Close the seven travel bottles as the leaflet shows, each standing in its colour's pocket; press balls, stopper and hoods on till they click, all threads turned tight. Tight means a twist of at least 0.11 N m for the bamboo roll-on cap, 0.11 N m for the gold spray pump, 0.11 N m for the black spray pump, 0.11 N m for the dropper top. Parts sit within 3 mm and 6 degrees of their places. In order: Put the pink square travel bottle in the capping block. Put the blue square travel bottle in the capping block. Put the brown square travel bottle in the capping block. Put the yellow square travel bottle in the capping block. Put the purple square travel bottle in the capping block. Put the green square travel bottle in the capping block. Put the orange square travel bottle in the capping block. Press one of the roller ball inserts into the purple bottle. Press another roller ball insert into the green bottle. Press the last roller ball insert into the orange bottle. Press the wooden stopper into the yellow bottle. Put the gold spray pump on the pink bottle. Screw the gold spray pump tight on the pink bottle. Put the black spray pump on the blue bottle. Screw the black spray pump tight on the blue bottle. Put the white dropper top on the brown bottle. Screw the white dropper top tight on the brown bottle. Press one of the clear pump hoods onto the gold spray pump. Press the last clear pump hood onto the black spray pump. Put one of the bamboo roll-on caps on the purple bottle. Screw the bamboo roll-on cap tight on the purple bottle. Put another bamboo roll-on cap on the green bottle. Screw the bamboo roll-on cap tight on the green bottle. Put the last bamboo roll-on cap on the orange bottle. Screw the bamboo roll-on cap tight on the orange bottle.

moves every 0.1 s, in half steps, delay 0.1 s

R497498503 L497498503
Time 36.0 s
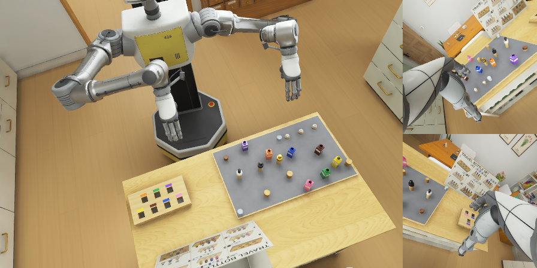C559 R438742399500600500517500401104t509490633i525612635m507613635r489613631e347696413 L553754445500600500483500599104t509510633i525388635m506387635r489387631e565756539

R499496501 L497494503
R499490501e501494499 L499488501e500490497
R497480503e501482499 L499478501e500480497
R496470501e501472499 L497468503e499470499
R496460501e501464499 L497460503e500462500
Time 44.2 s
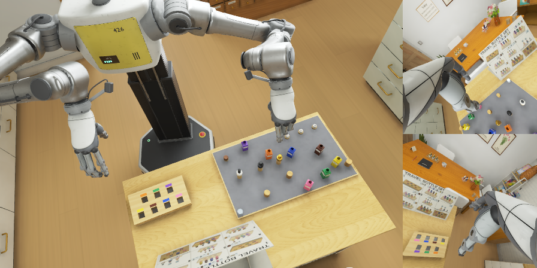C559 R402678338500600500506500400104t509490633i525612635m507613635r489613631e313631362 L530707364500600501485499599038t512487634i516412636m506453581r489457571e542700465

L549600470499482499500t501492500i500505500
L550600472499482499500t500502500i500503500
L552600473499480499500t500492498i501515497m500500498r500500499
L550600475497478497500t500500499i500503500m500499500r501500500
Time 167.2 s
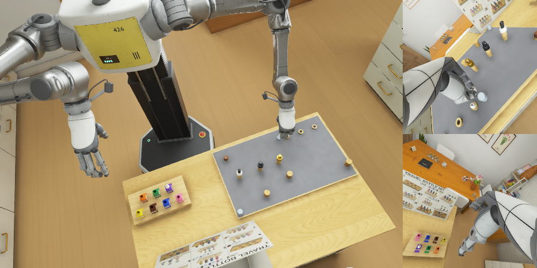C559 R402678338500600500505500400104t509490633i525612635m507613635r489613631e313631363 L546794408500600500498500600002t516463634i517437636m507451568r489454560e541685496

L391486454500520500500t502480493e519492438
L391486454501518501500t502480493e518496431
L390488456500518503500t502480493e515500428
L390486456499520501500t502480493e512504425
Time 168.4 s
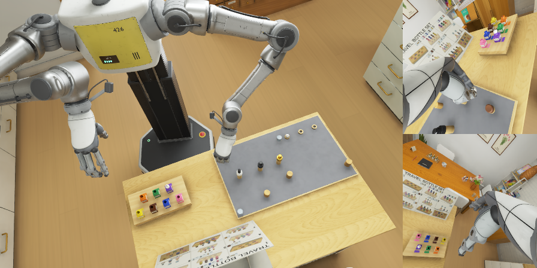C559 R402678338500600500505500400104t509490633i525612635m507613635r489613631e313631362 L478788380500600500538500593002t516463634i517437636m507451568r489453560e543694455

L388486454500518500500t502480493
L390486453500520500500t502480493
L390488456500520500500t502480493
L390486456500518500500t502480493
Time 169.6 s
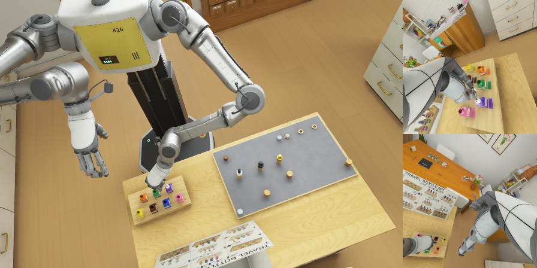C559 R402678338500600500505500400104t509490633i525612635m507613635r489613631e313631362 L413783351500600501570499571002t516463634i517437636m507451568r489453560e510711401

L475518491t502480493
L490516498t502480493
L496508501t502480493
Lt502480493
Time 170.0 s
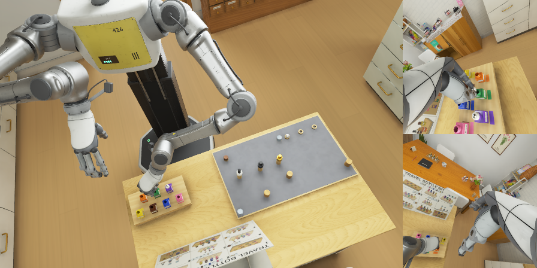C559 R402678338500600500506500400104t509490633i525612635m507613635r489613631e313631362 L406787349500600500573500568002t516463634i517437636m507451568r489453560e504714397

Lt502480493
Lt502480493
Lt502480493
L500498503t502480493
Lt502480493
Lt502480493
L499500501t502480493
L501502501t502480493
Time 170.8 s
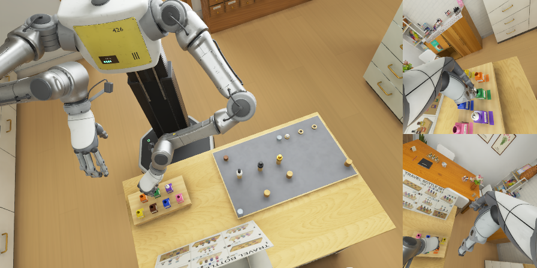C559 R402678338500600500506500400104t509490633i525612635m507613635r489613631e313631362 L406788349500600500573500569002t516463634i517437636m507451568r489453560e504714398

L501506501t502480493
L501508501t502480493
L499508501t502480493
L497508503t502480493
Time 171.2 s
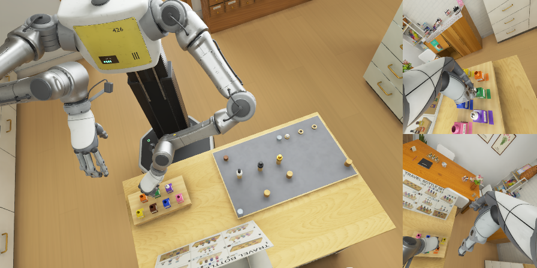C559 R402678338500600500506500400104t509490633i525612635m507613635r489613631e313631362 L406789349500600500573500569002t516463634i517437636m507451568r489453560e504715398

L497508503t502480493
L499508501t502480493
L499508501t502480493
L500508503t502480493
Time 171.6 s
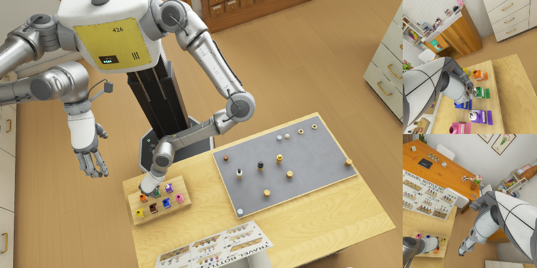C559 R402678338500600500506500400104t509490633i525612635m507613635r489613631e313631362 L406791348500600500573500569002t516462634i517437636m507451568r489453560e503716399

L500508503t502480493
L500510503t502481493
L500514503t502481493
L500518503t502480493
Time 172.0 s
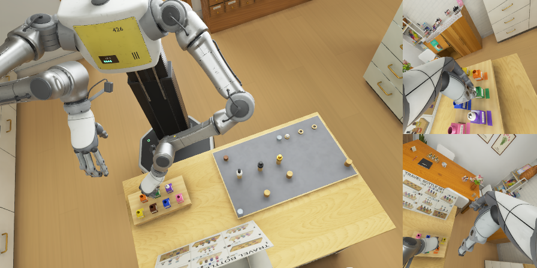C559 R402678338500600500506500400104t509490633i525612635m507613635r489613631e313631362 L406792349499600500573501568002t516463634i517438636m507451568r489453560e503717399

L500520503t502480493
L503522503t502480493
L501500501t502480493
Lt502479493
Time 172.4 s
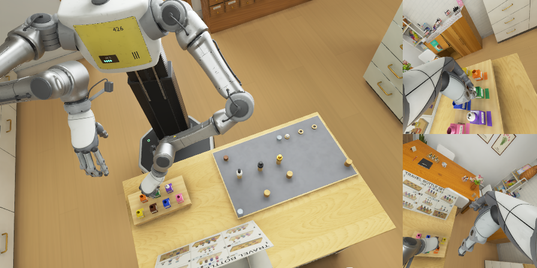C559 R402678338500600500506500400104t509490633i525612635m507613635r489613631e313631362 L406793348499600499573501568002t516463634i517438636m507451567r489453560e502718399

L499502501t502480493
Lt502479493
Lt502479493
Lt502479493
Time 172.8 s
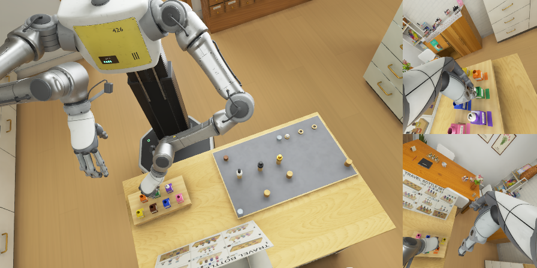C559 R402678338500600500505500400104t509490633i525612635m507613635r489613631e313631362 L406792348500600500573500569002t516463634i517438636m507451567r489453560e502717399

L501500504t501488496i502512495
L501496501t500498499i500502499
L500494500t500501500i500499500
L499492499
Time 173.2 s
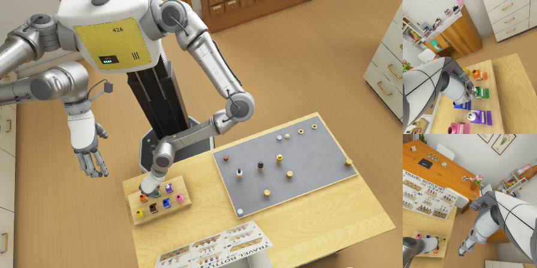C559 R402678338500600500506500400104t509490633i525612635m507613635r489613631e313631362 L406792348500600500573500569004t516464634i517437636m507451567r489453560e503717399

L499492501t500501500
L497486503i500499500
L500478503t499504500i499496500
L504466504t499507500i499492500m500500502r500502504
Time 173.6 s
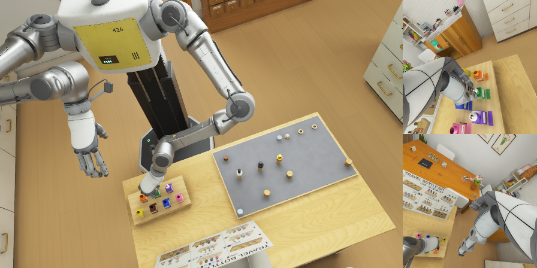C559 R402678338500600500506500400104t509490633i525612635m507613635r489613631e313631362 L406790348500600500573500569006t516466634i517436636m507451567r489453560e503716399

L521460511500496500500i499492500m500502508r500501505
L546466523500492500500t500502500m500501505r500501506
L571478535500488500500m500501507r500501506
L592492542500484500500m500500506r500501505e570482560
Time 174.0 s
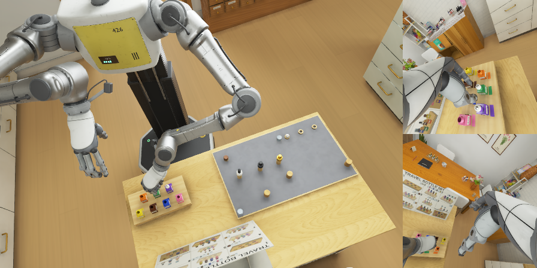C559 R402678338500600500506500400104t509490633i525612635m507613635r489613631e313631362 L412783351500600500570500571016t515472634i516427636m507453573r489455566e508713401

L603502548501482499500r500501504
L607508550501482499500r500501502
L607510550500482500500m500500502
L607512550500482500500
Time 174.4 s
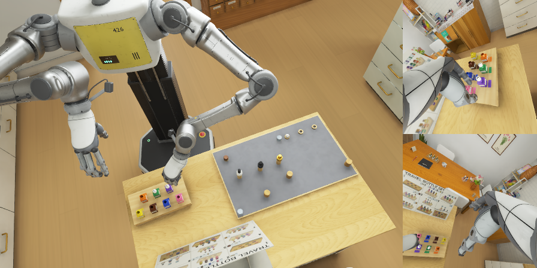C559 R402678338500600500506500400104t509490633i525612635m507613635r489613631e313631362 L433783360500600500561500580015t515471634i516426636m507453579r489456571e523709416

L606514551501482499500
L605512550501480499500e548464584
L607512550500480500500e544458585
L606512548500482500500
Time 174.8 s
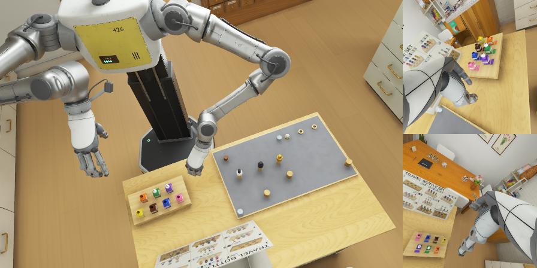C559 R402678338500600500506500400104t509490633i525612635m507613635r489613631e313631362 L456786370499600500549500587015t515471634i516426636m507453580r489456571e535704435

L607512550500482500500
L607512550500482500500
L607512550501480499500
L606512551500480497500
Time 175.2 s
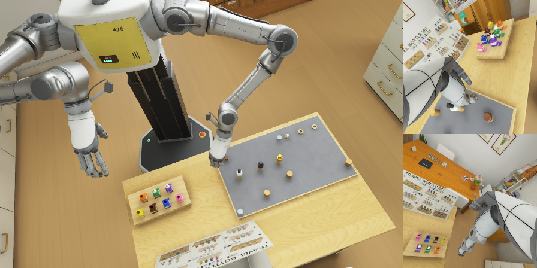C559 R402678338500600500506500400104t509490633i525612635m507613635r489613631e313631362 L478788380499600500538500593015t515471634i516426636m507453580r489456571e543695454

L605510550499482499500
L607510550500482500500
L606512548500480500500e502474567
L606512548499480499500
